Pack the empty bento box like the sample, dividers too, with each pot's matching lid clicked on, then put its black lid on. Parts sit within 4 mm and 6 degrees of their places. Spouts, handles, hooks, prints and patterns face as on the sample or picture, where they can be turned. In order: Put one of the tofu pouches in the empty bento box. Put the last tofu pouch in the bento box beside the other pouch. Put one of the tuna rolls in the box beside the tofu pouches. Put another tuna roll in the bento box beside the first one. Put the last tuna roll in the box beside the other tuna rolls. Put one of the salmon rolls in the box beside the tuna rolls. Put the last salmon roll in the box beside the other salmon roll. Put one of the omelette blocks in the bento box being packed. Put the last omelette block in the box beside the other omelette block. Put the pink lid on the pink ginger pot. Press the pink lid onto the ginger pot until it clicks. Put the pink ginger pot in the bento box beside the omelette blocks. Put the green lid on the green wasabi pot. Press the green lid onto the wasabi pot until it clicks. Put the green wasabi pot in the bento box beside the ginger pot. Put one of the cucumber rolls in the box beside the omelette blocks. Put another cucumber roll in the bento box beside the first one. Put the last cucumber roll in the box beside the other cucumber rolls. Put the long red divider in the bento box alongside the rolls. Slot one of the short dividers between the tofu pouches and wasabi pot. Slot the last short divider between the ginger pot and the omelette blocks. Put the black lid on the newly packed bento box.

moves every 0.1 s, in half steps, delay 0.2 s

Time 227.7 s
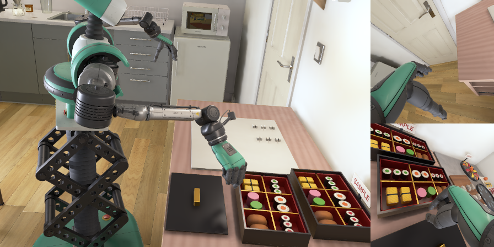C525 R547651474504600503575499434002t515534625i516559626m507543574r490540566l479539559e448587456 L482618691501600501413501451096t515512623i521394624m504394625r487393622l472396602e378585702

R455502499498464501500
R453504498498462501500
R453504498499462503500
R454504497499462503500e447488509
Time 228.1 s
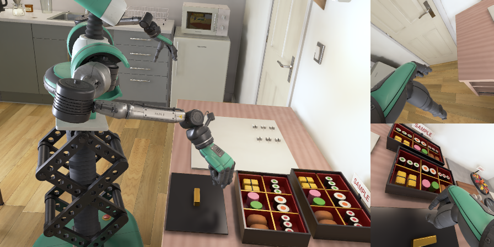C525 R538652473502600503590499456002t515534625i516559626m507543574r490540566l479539559e436584455 L482618691501600501413501451096t515512623i521394624m504394625r487393622l472396602e378585702

R457504498498464501500
R460504499500466500500
R466502498500472500500
R477500497498480501500
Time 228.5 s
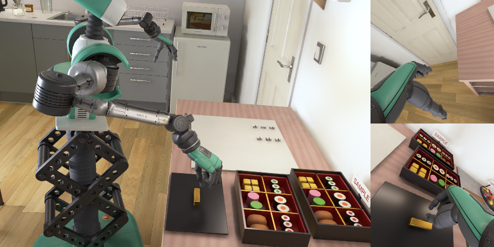C525 R528653472501600501598499482002t515534625i516559626m507543574r490540566l479539559e424581457 L482618691501600501413501451096t515512623i521394624m504394625r487393622l472396602e378585702

R487500500498488501500
hold
hold
hold
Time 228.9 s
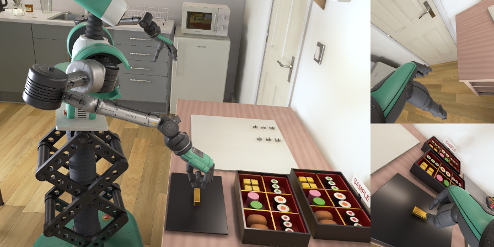C525 R523653472501600500600499498002t515534625i516559626m507543574r490540566l479539559e419578459 L482618691501600501413501451096t515512623i521394624m504394625r487393622l472396602e378585702

R500508500t500495500i499505500
R500516500t500492500i499509500
R500530500
R500540500
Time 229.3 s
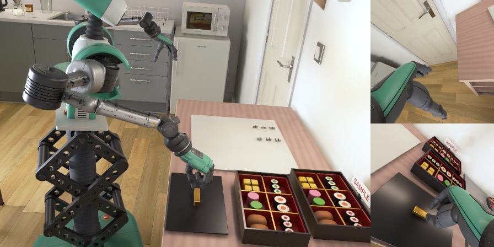C525 R523654472501600500600499498006t515532625i515562626m507543574r490540566l479539559e419578459 L482618691501600501413501451096t515512623i521394624m504394625r487393622l472396602e378585702

R500542500
R500534500
R500520500
hold
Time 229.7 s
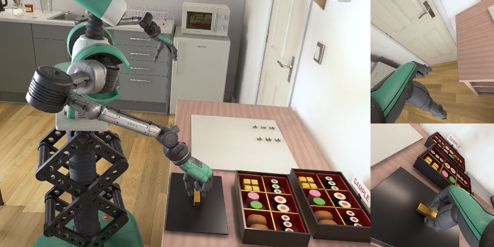C525 R523662472501600501600499498014t515527625i515568626m507543574r490540566l479539559e422579458 L482618691501600501413501451096t515512623i521394624m504394625r487393622l472396602e378585702

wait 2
Rt500507500i500493500
hold
Rt500506500i500492500
Rt500500499i501492500
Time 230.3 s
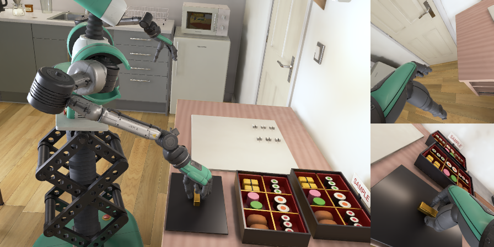C525 R523664472501600500600499498012t515528625i515566626m507543574r490540566l479539559e423579458 L482618691501600501413501451096t515512623i521394624m504394625r487393622l472396602e378585702

Rt501504499i501494498
Rt501511497i502489496m500500498r500501498l500500498
Rt502519495i503486494m500500497r500500497
Rt502518494i503485494m500500497r500500497l501500497
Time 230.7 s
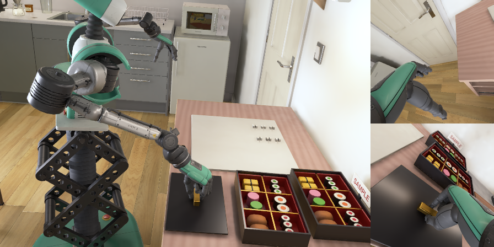C525 R523664472501600500600499498006t515530625i515560627m507543574r490540566l479539559e423579458 L482618691501600501413501451096t515512623i521394624m504394625r487393622l472396602e378585702

R500492500t501518494i502484494m500500497r500500497e496504500
R501482502m500500497r500500497l501501498e492502502
R500466500t501516495m500500497r500500497l501501498e488494503
R498450501i503483494m500500497r500500497l500500498e485490507
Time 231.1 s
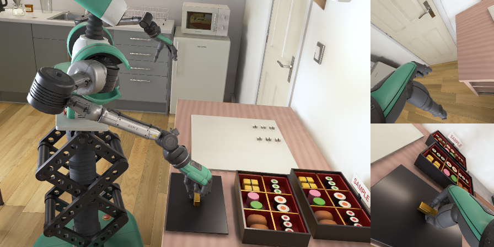C525 R523664472501600500600499498004t515533624i516560626m507544571r490540562l479539556e423580458 L482618691501600501413501451096t515512623i521394624m504394625r487393622l472396602e378585702

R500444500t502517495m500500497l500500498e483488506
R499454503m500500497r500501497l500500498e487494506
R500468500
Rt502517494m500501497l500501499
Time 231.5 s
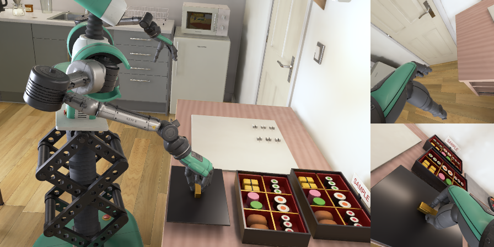C525 R523655472501600500600499498004t515533624i516560626m507544567r490540559l479540553e419578459 L482618691501600501413501451096t515512623i521394624m504394625r487393622l472396602e378585702

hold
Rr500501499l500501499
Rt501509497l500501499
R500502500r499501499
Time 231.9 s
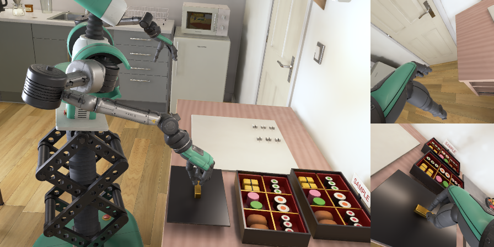C525 R523651472501600500600499498000t516541622i517551623m507545563r490541557l478541552e418578459 L482618691501600501413501451096t515512623i521394624m504394625r487393622l472396602e378585702

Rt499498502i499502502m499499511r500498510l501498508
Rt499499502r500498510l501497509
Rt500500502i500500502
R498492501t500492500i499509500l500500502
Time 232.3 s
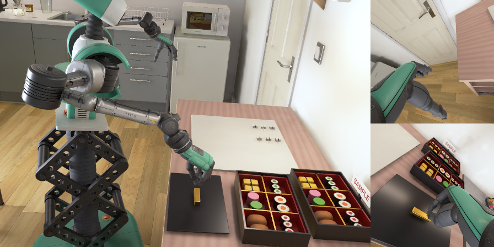C525 R523651472501600501600499498000t515540623i517552624m507544566r490541559l478541553e418578459 L482618691501600501413501451096t515512623i521394624m504394625r487393622l472396602e378585702

R498482501t501487500i499514500m500500501
R500490500501498502500t500488500
R500516500501496502500
R501534502500496500500
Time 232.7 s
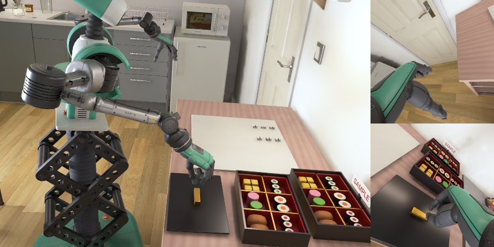C525 R523650472501600501600499498004t515533624i516560625m506544574r490540566l479539560e418577459 L482618691501600501413501451096t515512623i521394624m504394625r487393622l472396602e378585702

R500532500
R500520500
hold
hold
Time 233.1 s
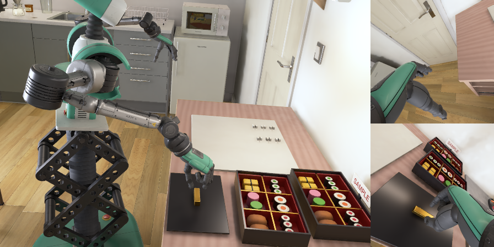C525 R523654472500600501600500500014t515526625i515567626m506544574r490540566l479539560e420578459 L482618691501600501413501451096t515512623i521394624m504394625r487393622l472396602e378585702

R500500500500498500500
hold
hold
hold
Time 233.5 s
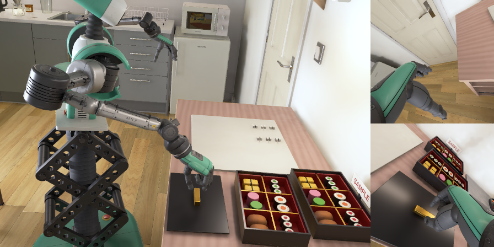C525 R523655472501600501600499501014t515526625i515567626m506544574r490540566l479539560e420578459 L482618691501600501413501451096t515512623i521394624m504394625r487393622l472396602e378585702

R500516500
R500534500500502500500
R500540500
R500534500
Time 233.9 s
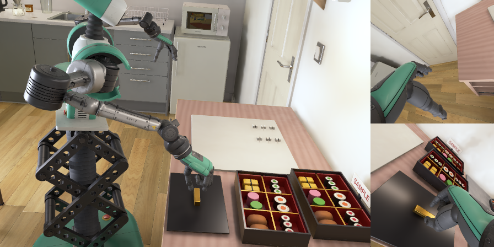C525 R523657472500600501600500501014t515526625i515567626m506544574r490540566l479539560e421578458 L482618691501600501413501451096t515512623i521394624m504394625r487393622l472396602e378585702

R500520500
R500506500
hold
hold
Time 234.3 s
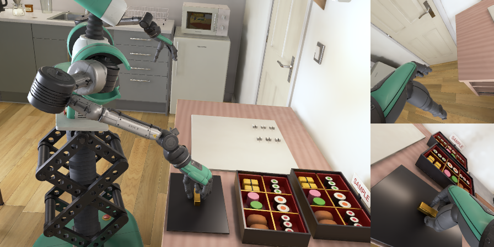C525 R523664472500600501600500500014t515526625i515567626m506544574r490540566l479539560e423579458 L482618691501600501413501451096t515512623i521394624m504394625r487393622l472396602e378585702

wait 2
Rt500507500i500494500
hold
Rt500506500i500493500
Rt500501500i500493500
Rt500504499i500495499
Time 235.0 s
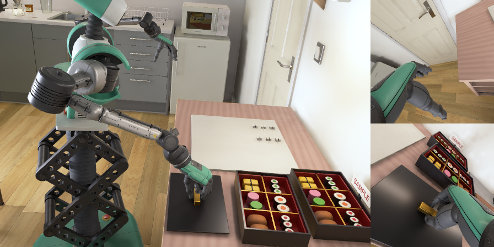C525 R523664472500600501600500500008t515531625i516563626m506544574r490540566l479539560e423579458 L482618691501600501413501451096t515512623i521394624m504394625r487393622l472396602e378585702

Rt501512497i502489496m500500498r500501498l500500498
Rt502519493i503484493m500500497r500500497
Rt502521493i503482493m500500497r500500497l501500497
R500496500t502519493m500500497r500500497e496506500
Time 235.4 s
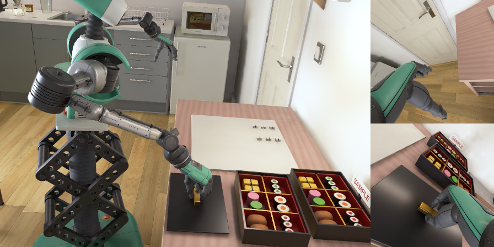C525 R523664472500600501600500500005t515532625i516560626m506544573r490540565l479539558e423579458 L482618691501600501413501451096t515512623i521394624m504394625r487393622l472396602e378585702

R500490500i503482493m500500497r500500497l501501498
R500488500m500500497r500500497l500500498
Rm500500497r500500497l500500498
hold
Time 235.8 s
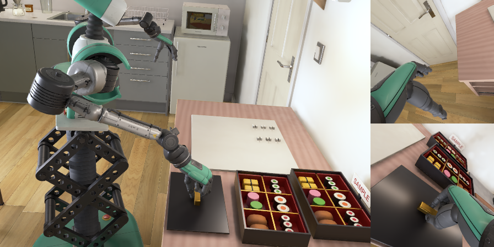C525 R523663472500600501600500500004t515533624i516560626m506544569r490540561l479540556e423580458 L482618691501600501413501451096t515512623i521394624m504394625r487393622l472396602e378585702

Rm500500497r500501497l500501498
hold
R500490500m500500497l500501498
R500476500
R500464500m500501498r499501499l500501499
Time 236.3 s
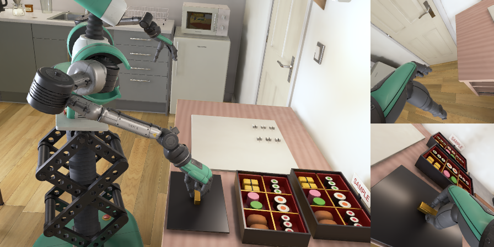C525 R523663472500600501600500500004t515533624i516560626m506544566r490541558l479540553e422580458 L482618691501600501413501451096t515512623i521394624m504394625r487393622l472396602e378585702

R498456501
R499454503
R500458500r500502499
R500472500
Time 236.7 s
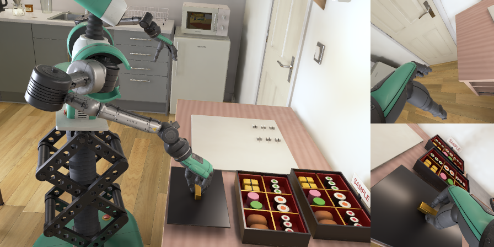C525 R523656472500600501600500500005t515533624i516560626m506545563r490542556l478541551e420578458 L482618691501600501413501451096t515512623i521394624m504394625r487393622l472396602e378585702

R500486500
hold
hold
R500482500
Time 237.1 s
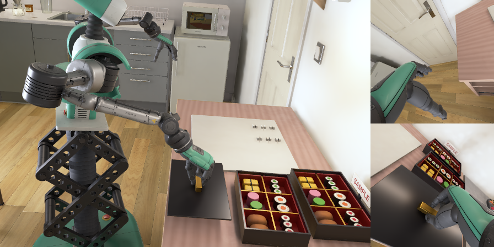C525 R523651472500600501600500500005t515533624i516560626m506545563r490543556l478542551e419577459 L482618691501600501413501451096t515512623i521394624m504394625r487393622l472396602e378585702

R506470499
R535472495499500498500e524512491
R570484490498502496500
R594492485
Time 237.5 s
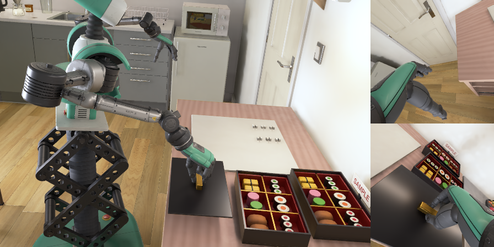C525 R523648472501600501600499500005t515533624i516560626m506545563r490543556l478542551e418576459 L482618691501600501413501451096t515512623i521394624m504394625r487393622l472396602e378585702

R604496483498504496500
R607492484
R604490483497504497500
R603490484496504495500
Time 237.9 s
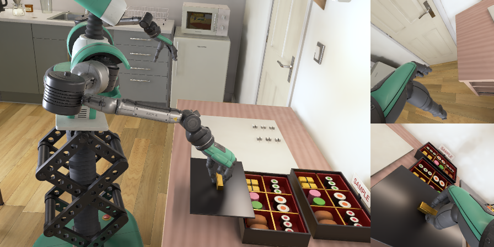C525 R541646469502600500600498499005t515533624i516560626m506545563r490543556l478542551e434580456 L482618691501600501413501451096t515512623i521394624m504394625r487393622l472396602e378585702

R603492484
R598496483497502495500
R585500485
R559506490497502497500
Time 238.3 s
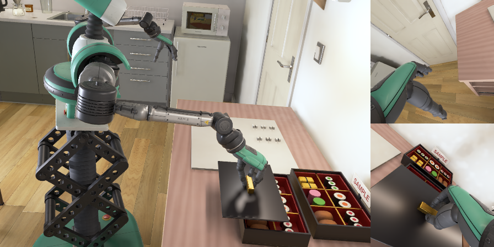C525 R563644466504600498600496497005t515533624i516560626m506545563r490543556l478542551e454586457 L482618691501600501413501451096t515512623i521394624m504394625r487393622l472396602e378585702

R533512496497502497500
R512508497
hold
R499496498
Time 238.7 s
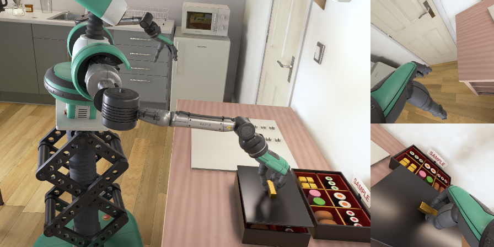C525 R577646464505600497600495496005t515533624i516560626m506545563r490543556l478542551e466590461 L482618691501600501413501451096t515512623i521394624m504394625r487393622l472396602e378585702

hold
R500498500
R500502500502500499500
R500508500
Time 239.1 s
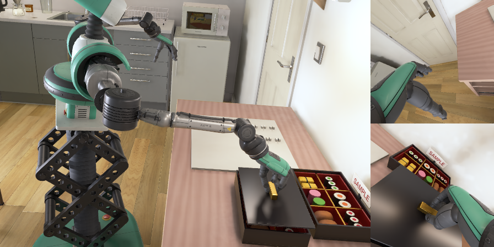C525 R577647463506600497600494496005t515533624i516560626m506545563r490543556l478542551e466590461 L482618691501600501413501451096t515512623i521394624m504394625r487393622l472396602e378585702

R498508501502500499500
R496508502
R493504508
R488502512501500502500
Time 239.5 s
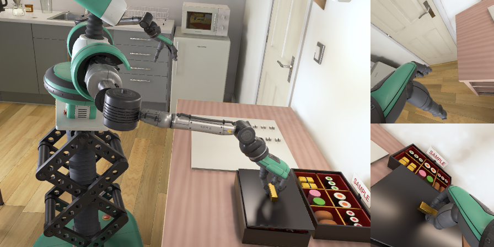C525 R577648463506600498600494495005t515533624i516560626m506545563r490543556l478542551e466590461 L482618691501600501413501451096t515512623i521394624m504394625r487393622l472396602e378585702

R493504508504500505500
R498506501505500506500
R502508499
R502502499
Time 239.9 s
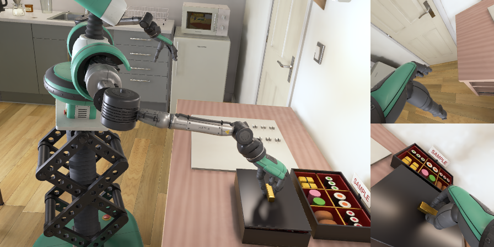C525 R576650465505600499600495495005t515533624i515560626m506545563r490543556l478542551e466590461 L482618691501600501413501451096t515512623i521394624m504394625r487393622l472396602e378585702

R500500500
hold
hold
R500502500501500502500t501513496i503485495
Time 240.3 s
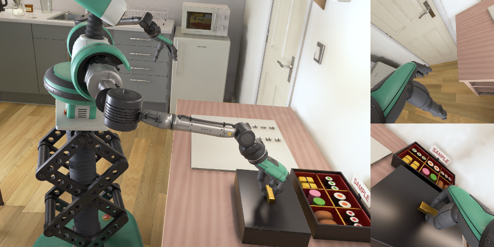C525 R576651465503600500600497495005t515533624i515560626m506545563r490543556l478542551e467591461 L482618691501600501413501451096t515512623i521394624m504394625r487393622l472396602e378585702

Rt500505499i501495499
Rt500499500i500501500
Rt500499500i499501500
Rt500498500i499502500
Rt500498500
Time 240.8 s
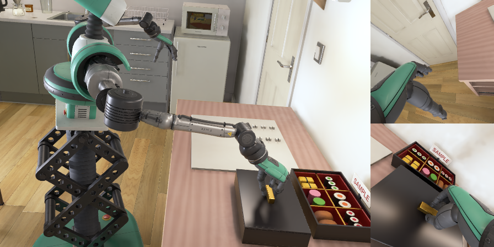C525 R576651465502600501600498495007t515532624i516562626m506545563r490543556l478542551e467591461 L482618691501600501413501451096t515512623i521394624m504394625r487393622l472396602e378585702

Rt500495500i499506500m500500502r500499501l500499501
Rt501488500i500513499m500501504r500499502l500498504
Rt501485500i500515499m500499505r500498506l500499503
Rt500486499i500510499m500498507r500499504l501499505
Rt500490499i500501500m500498506r500499506
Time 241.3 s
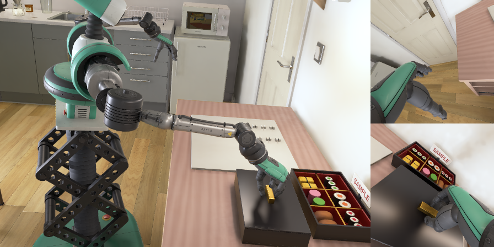C525 R576651465502600501600498495020t515524624i515571625m506546566r490542558l478540554e467591461 L482618691501600501413501451096t515512623i521394624m504394625r487393622l472396602e378585702

Rm500499505r500499505l501499504
Rt500499500r500499503l500500502
Rt500503501r500500502l500500502
Rt500506501i500497500l500500501
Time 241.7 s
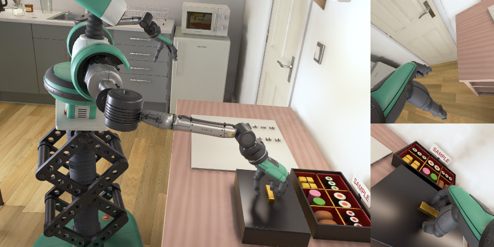C525 R576651465502600501600498495032t515512623i515576625m506543573r490540565l479539559e467591461 L482618691501600501413501451096t515512623i521394624m504394625r487393622l472396602e378585702

Rt500513500i501490499m500500498r500500498l501500498
Rt501519497i502483496m500500497r500500497
Rt501519496i502484496m500500497r500500497l501500497
R500496500t500494501i499509502m500500502r500500502l500500502
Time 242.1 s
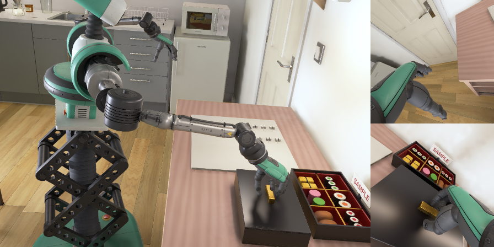C525 R576651465502600501600498495020t515521624i516569625m506543573r490540565l479539558e467591461 L482618691501600501413501451096t515512623i521394624m504394625r487393622l472396602e378585702

R499480498i498515503m500500502r500500502l500500502
R497458499t499487502i498515502m500500502r500500502
R484430508t499496500i499504500m500501501r500500501l500500501
R468412517t500499500i500499500
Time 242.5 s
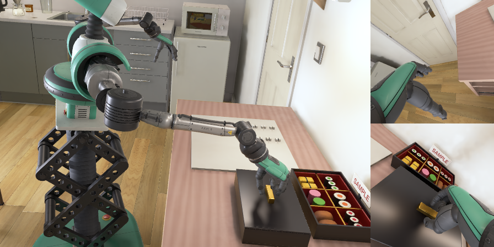C525 R576649464502600501600498495022t515521624i515574625m506543573r490540565l479539559e467591461 L482618691501600501413501451096t515512623i521394624m504394625r487393622l472396602e378585702

R444414526t500501500m500500501e445484481
R429428533e439488482
R438448528
R458468519
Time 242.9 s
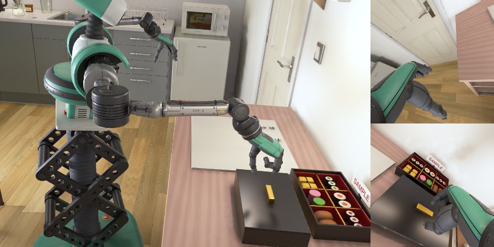C525 R568632469503600501600497495025t515519624i515575625m506543574r490540566l479539560e460588459 L482618691501600501413501451096t515512623i521394624m504394625r487393622l472396602e378585702

R480486509
hold
hold
R500500500500500500500
